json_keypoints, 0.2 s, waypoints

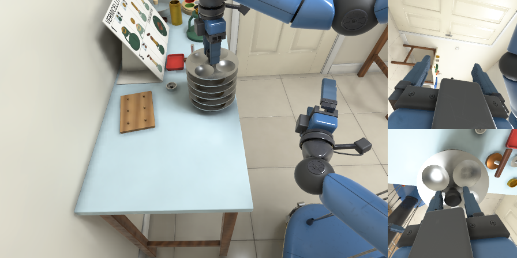R 669 -286 1015, 0 0 -100, 60 -80 0, 46. L 351 -197 1000, 0 -100 4, -2 4 100, 94. Base. Camera 482 305 1442, 26 -56 -79, -94 -34 -6
{"right": {"points": [668.3, -286.4, 1135.1, 648.9, -259.7, 1015.2, 688.6, -312.3, 1015.1]}, "left": {"points": [350.8, -76.8, 995.7, 349.3, -194.6, 1057.1, 352.0, -198.8, 943.2]}, "base": [0.0, 0.0, 0.000]}

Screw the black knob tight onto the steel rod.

{"right": {"points": [668.9, -286.6, 1134.7, 639.4, -271.6, 1014.8, 698.7, -300.4, 1014.7]}, "left": {"points": [350.7, -76.8, 995.5, 349.1, -194.6, 1056.9, 351.8, -198.8, 943.1]}, "base": [-0.1, -0.1, 0.000]}
